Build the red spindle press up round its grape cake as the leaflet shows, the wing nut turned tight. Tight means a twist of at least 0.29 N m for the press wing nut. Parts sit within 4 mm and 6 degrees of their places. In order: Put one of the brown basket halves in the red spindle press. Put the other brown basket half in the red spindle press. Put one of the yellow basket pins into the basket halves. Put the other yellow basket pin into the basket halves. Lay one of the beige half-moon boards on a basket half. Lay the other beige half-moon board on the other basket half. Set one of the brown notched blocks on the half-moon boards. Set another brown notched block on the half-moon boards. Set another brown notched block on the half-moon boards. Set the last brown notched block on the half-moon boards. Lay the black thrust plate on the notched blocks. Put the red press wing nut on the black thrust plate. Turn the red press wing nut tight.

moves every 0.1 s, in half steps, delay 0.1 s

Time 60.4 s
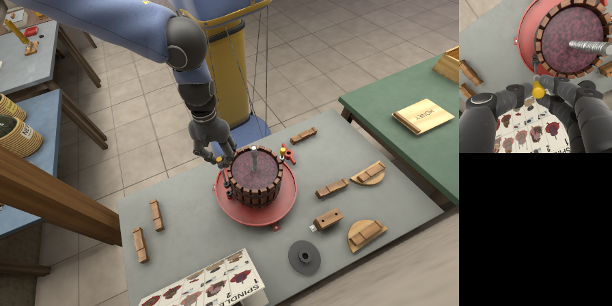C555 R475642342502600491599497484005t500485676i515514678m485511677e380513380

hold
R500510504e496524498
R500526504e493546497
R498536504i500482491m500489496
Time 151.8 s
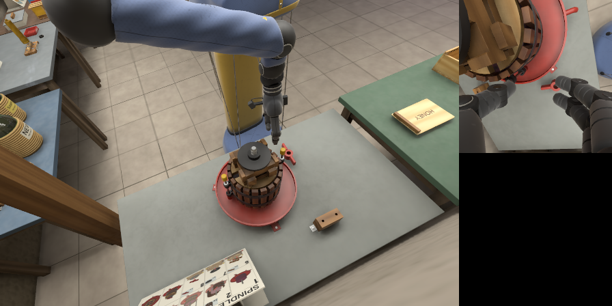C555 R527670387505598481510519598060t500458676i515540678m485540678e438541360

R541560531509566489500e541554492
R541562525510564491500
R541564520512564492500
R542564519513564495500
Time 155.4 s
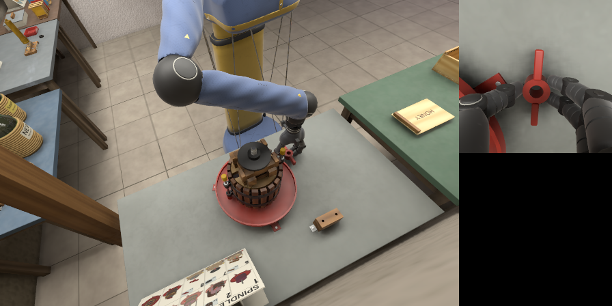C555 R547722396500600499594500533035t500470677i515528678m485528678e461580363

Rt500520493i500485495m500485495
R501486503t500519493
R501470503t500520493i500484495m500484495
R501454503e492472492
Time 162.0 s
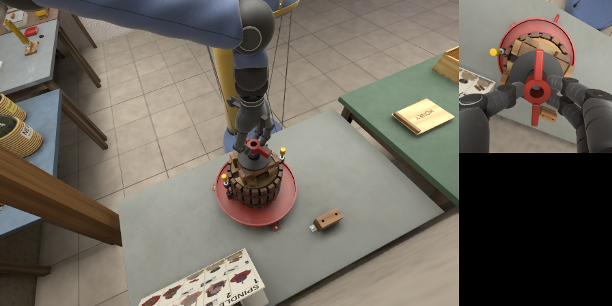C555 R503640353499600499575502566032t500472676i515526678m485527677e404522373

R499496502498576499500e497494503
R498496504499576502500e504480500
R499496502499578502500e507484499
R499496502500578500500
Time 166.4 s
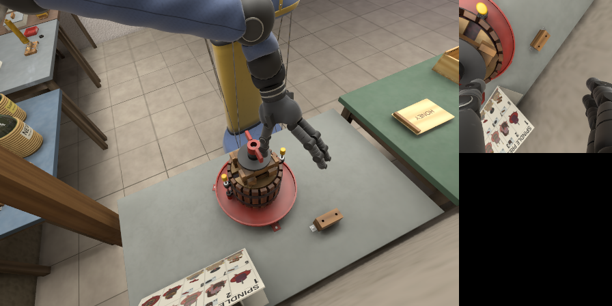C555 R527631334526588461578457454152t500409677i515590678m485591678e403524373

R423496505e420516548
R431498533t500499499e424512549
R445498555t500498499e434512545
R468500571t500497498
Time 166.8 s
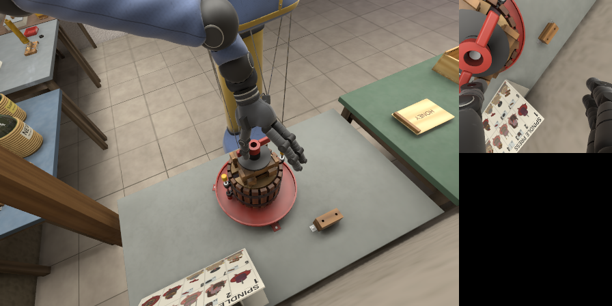C555 R512632336527588461578456454152t500411678i515590678m485591678e388527382

R491498579
R521500577t500497499
R545500566t500497499
R565500546e569482454
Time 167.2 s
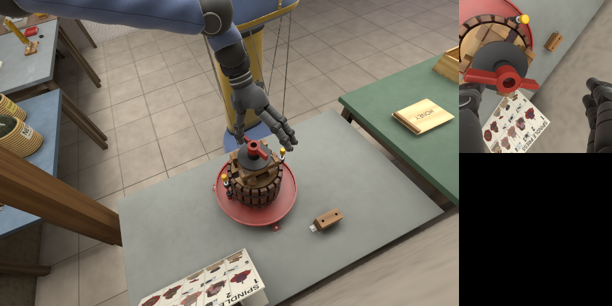C555 R512632352527588460578456455152t500407676i515590678m485591678e384528385

R576500525e582482449
R578500497t500501500e579486454
R571500472e566490466
R553496449t500503501
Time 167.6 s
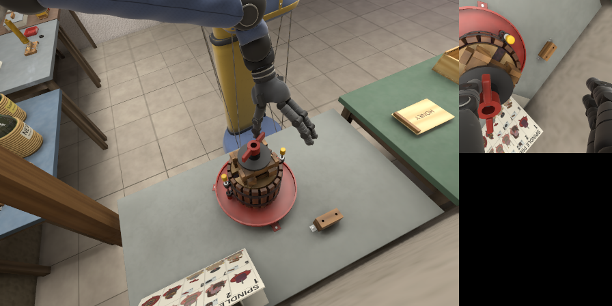C555 R527633354526588461578457455152t500405675i515590678m485591678e401524374

R531496435
R504496427t500503502
R479496429t500503502
R453496442t500503502e444510528
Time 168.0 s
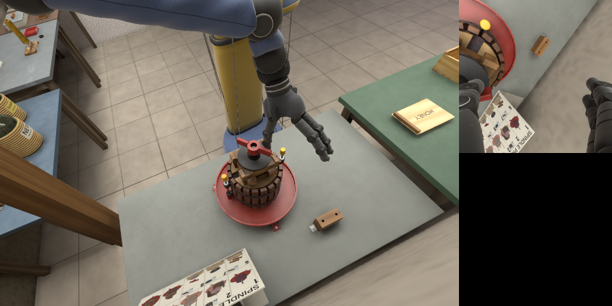C555 R532633339526589461578457454152t500407676i515590678m485591678e407524371

R436496461
R427496487t500501500
R424498514
R434498541t500499499
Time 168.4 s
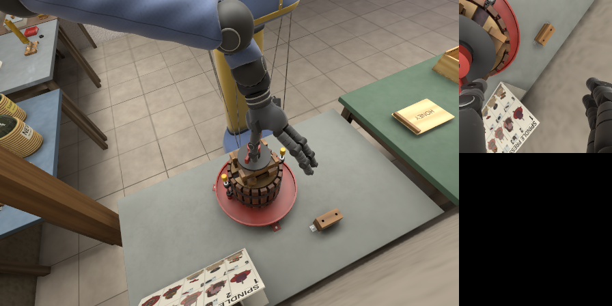C555 R516633333526588461578457454152t500411678i515590678m485591678e390527381

R449498561t500497498e440514541
R476500575t500496498e465506526
R502500580t500496498e490504507
R529502574e523496484
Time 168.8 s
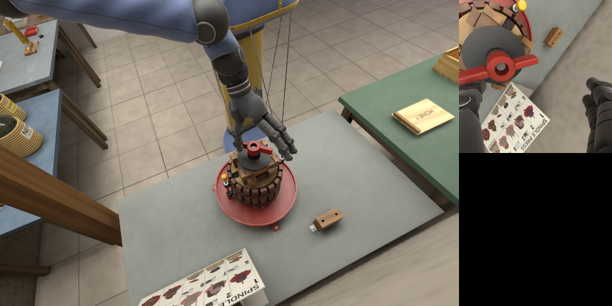C555 R510633347527588461578456455152t500409677i515590678m485591678e383529386

R553500563t500498499e548488466
R570500540e571486453
R579498515t500499500e581484450
R577498488
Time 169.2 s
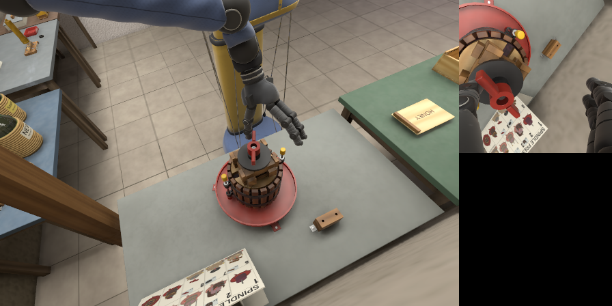C555 R523634356526588461578456455152t500406675i515590678m485591678e398525376

R568498464t500501501
R547498444t500503501
R524498432t500504502e509504495
R508496447t500504502
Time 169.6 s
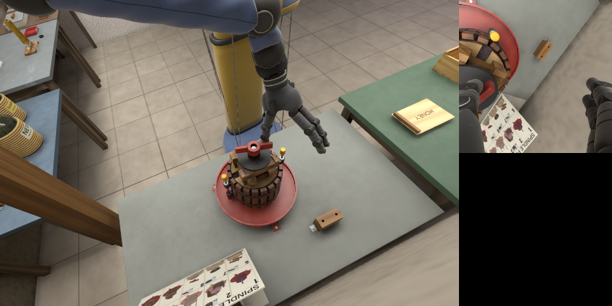C555 R533634346526588461578457454152t500405675i515590678m485591678e408524371

R502494477
hold
hold
hold
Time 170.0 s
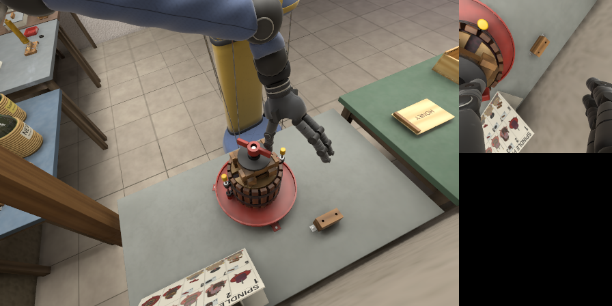C555 R533634341526588461578457454152t500409677i515590678m485591678e408524371

Rt500500499
R495498496
R478500471
R456500450t500499500
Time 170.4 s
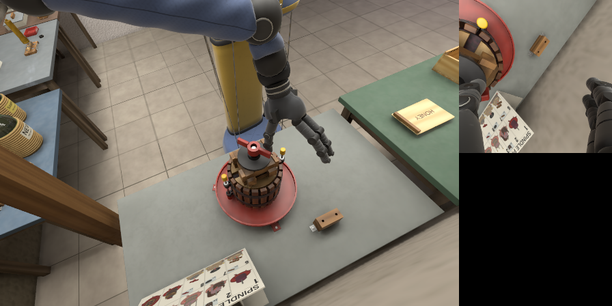C555 R532634338526588461578457454152t500409676i515590678m485591678e406525372

R436498457e432514536
R426498480498498499500t500499500e422514544
R425496511e423516547
R432498536t500498500e424516549
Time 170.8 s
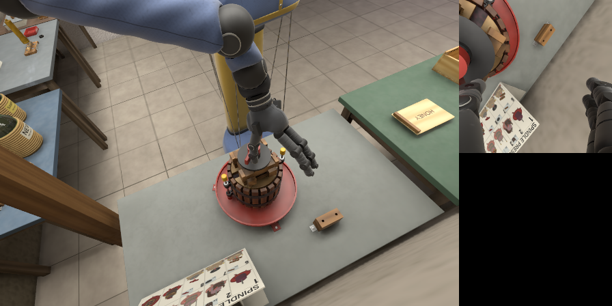C555 R519634332527588461578456455152t500409677i515590678m485591678e395527378

R446498557
R468500571
R498500580
R523500576t500499499
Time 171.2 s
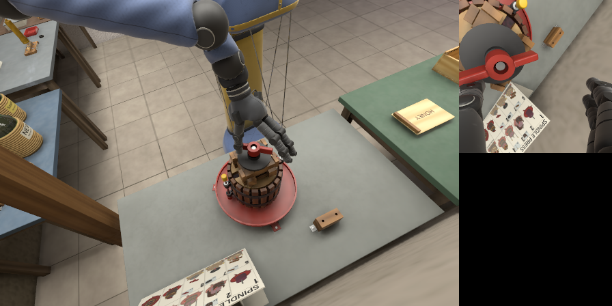C555 R509635344527588460578456455152t500408677i515590678m485591678e382530386

R550500564e548486466
R567500545
R579498520
R577498495t500501500
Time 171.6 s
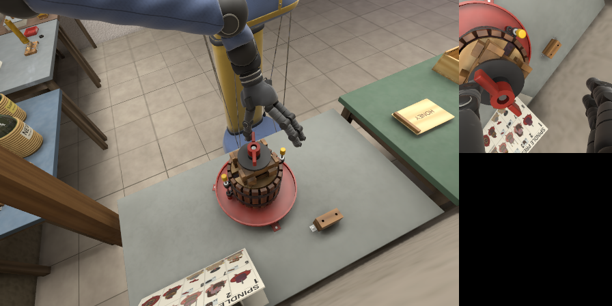C555 R522635356527588460578456455152t500406676i515590678m485591678e397527377

R567498466e565490465
R551498448
R527496433t500503501
R502496426t500503501
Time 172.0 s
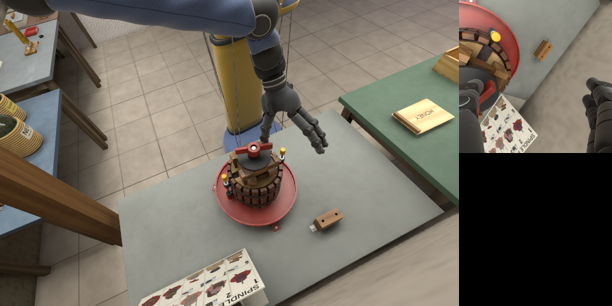C555 R533635345526588461578457455152t500406675i515590678m485591678e408525371

R472498429t500503501e464512517
R451498443498500499500t500503501e447512527
R434496466t500502501e428512538
R434496486
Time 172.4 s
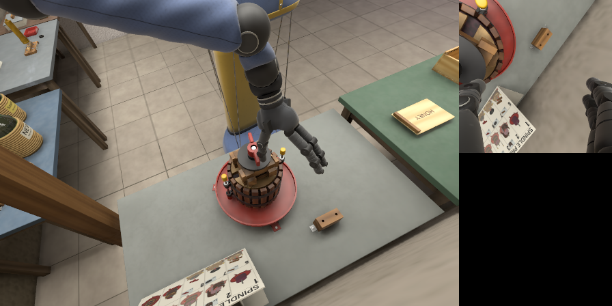C555 R526636333526588461578457455152t500410677i515590678m485591678e402526374

R460496497t500499500
hold
Rt500498500
Rt500498499
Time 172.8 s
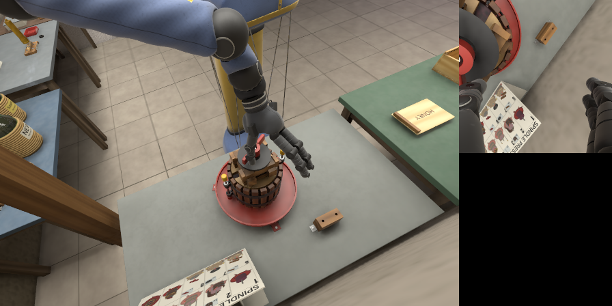C555 R519635332527588461578456455152t500410677i515590678m485591678e393528379

R498496504
R493496506
R490496507500502500500
R489496506
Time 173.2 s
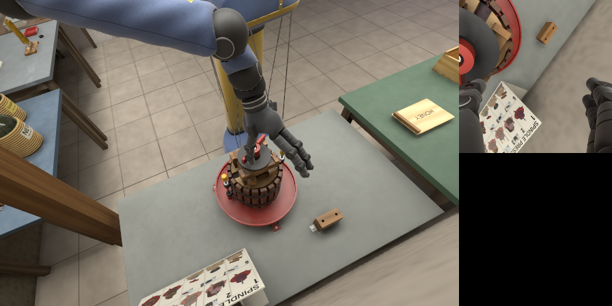C555 R517635332526588460578456454152t500409677i515590678m485591678e392528379

R490496507t500498500
R490498509
R491498509t500498499
R490496509
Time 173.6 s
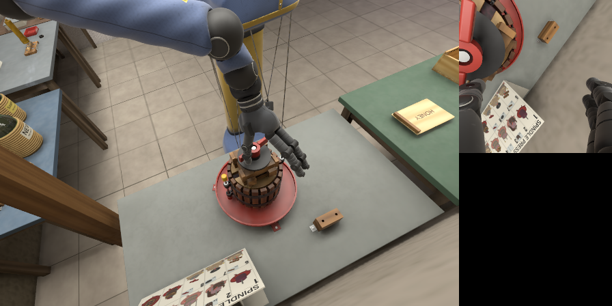C555 R515636333526588460577456454152t500408677i515590678m485591678e390528380

R490496509t500498499
R491498509
R493498512
R493496512
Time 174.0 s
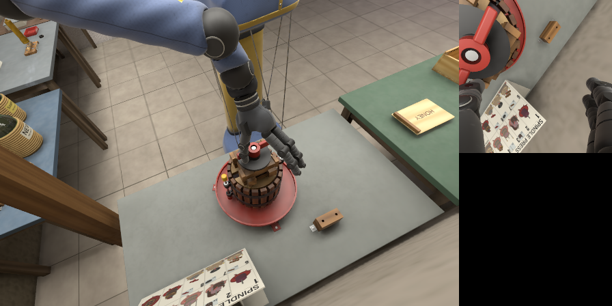C555 R513636334526588460577456454152t500408677i515590678m485591678e388529382

R493496512t500499499
R493498512
R493498512
R493498512
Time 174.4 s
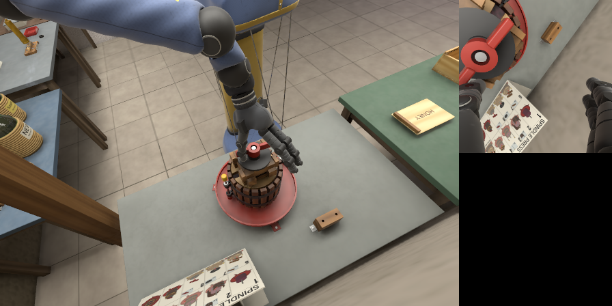C555 R511635336526588460577456454152t500410677i515590678m485591678e386529383

R492498514
R493498516t500496498
R494498515t500495498
R495498515
